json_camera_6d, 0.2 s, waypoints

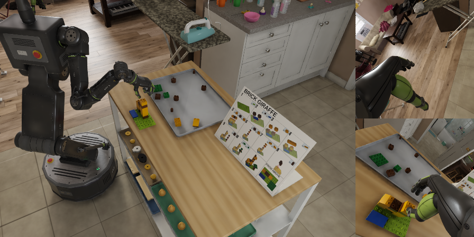R -177 -127 1474, 1 72 69, 87 -35 35, 41, tips 15 19 124, 24 74 126, 6 74 125, -10 41 62, -22 40 56. L -898 -696 1807, 0 73 69, -20 67 -71, 96, tips 15 12 123, 21 -106 124, 4 -106 125, -13 -107 122, -28 -104 102. Base. Camera 1070, 0 -73 -69
{"right": {"position": [-0.177, -0.127, 1.474], "rotation": [-0.499, -0.594, 0.631, 0.867, -0.351, 0.354], "gripper": 0.041, "thumb": [0.015, 0.019, 0.124], "index": [0.024, 0.074, 0.126], "middle": [0.006, 0.074, 0.125], "ring": [-0.010, 0.041, 0.062], "little": [-0.022, 0.040, 0.056]}, "left": {"position": [-0.898, -0.696, 1.807], "rotation": [0.980, 0.135, -0.146, -0.199, 0.673, -0.712], "gripper": 0.096, "thumb": [0.015, 0.012, 0.123], "index": [0.021, -0.106, 0.124], "middle": [0.004, -0.106, 0.125], "ring": [-0.013, -0.107, 0.122], "little": [-0.028, -0.104, 0.102]}, "base": [0.000, 0.000, 0.000]}

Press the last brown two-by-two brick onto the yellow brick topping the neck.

{"right": {"position": [-0.160, -0.156, 1.504], "rotation": [-0.687, -0.501, 0.526, 0.727, -0.476, 0.495], "gripper": 0.043, "thumb": [0.015, 0.018, 0.125], "index": [0.024, 0.075, 0.126], "middle": [0.006, 0.076, 0.126], "ring": [-0.010, 0.041, 0.064], "little": [-0.022, 0.040, 0.057]}, "left": {"position": [-0.898, -0.696, 1.807], "rotation": [0.980, 0.135, -0.146, -0.199, 0.673, -0.712], "gripper": 0.096, "thumb": [0.015, 0.012, 0.123], "index": [0.021, -0.106, 0.124], "middle": [0.004, -0.106, 0.125], "ring": [-0.013, -0.107, 0.122], "little": [-0.028, -0.104, 0.102]}, "base": [0.000, 0.000, 0.000]}
